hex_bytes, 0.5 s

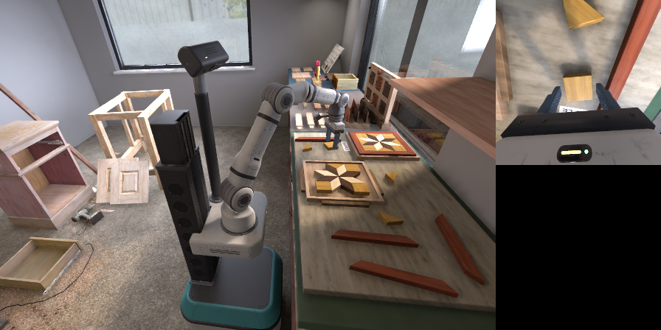R 393 577 1076, -1 100 0, -16 0 99, 68. Base. Camera 630, -3 54 84, 100 5 0

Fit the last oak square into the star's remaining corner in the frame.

7FD7FF81C800800800BF0800800800
